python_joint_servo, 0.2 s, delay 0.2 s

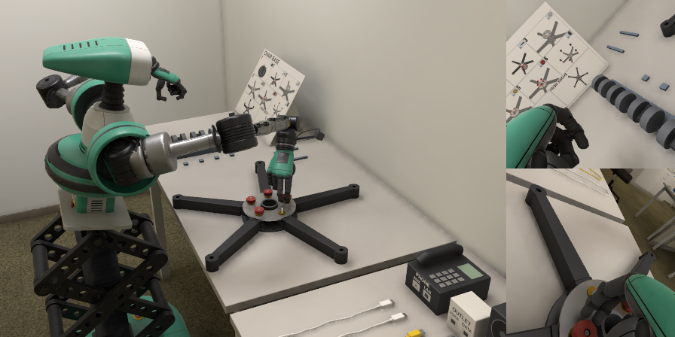R joints 118 19 -120 72 106 -108 172, 545 -181 64, 1 -1 -100, -59 -81 0, 35, tips 15 22 124, 24 72 125, 6 73 125, -10 40 61, -22 40 55. L joints 111 123 -80 124 104 -69 -14, 356 462 182, 1 1 -100, -97 26 -1, 21, tips 17 -22 107, 17 -72 108, 7 -44 75, -9 -40 66, -22 -39 60. Torso joints 166. Base. Camera -85 -1573 954, 31 83 -46, 93 -37 -3
right.servo_j([2.052, 0.333, -2.089, 1.255, 1.854, -1.893, 3.006])
right.gripper.move(0.035)
right.move_thumb(0.015, 0.022, 0.124)
right.move_index(0.024, 0.072, 0.125)
right.move_middle(0.006, 0.073, 0.125)
right.move_ring(-0.010, 0.040, 0.061)
right.move_little(-0.022, 0.040, 0.055)
left.servo_j([1.940, 2.144, -1.397, 2.167, 1.811, -1.213, -0.237])
left.gripper.move(0.021)
left.move_thumb(0.017, -0.022, 0.107)
left.move_index(0.017, -0.072, 0.108)
left.move_middle(0.007, -0.044, 0.075)
left.move_ring(-0.009, -0.040, 0.066)
left.move_little(-0.022, -0.039, 0.060)
torso.move(0.166)
base.move(0.000, 0.000, 0.000)

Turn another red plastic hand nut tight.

right.servo_j([2.133, 0.402, -2.119, 1.479, 1.684, -1.787, 2.750])
right.move_ring(-0.010, 0.041, 0.065)
right.move_little(-0.020, 0.039, 0.058)
left.servo_j([1.940, 2.145, -1.397, 2.168, 1.811, -1.212, -0.237])
left.move_thumb(0.016, -0.022, 0.107)
left.move_index(0.017, -0.071, 0.108)
left.move_middle(0.006, -0.044, 0.075)
left.move_ring(-0.010, -0.040, 0.065)
left.move_little(-0.021, -0.039, 0.059)
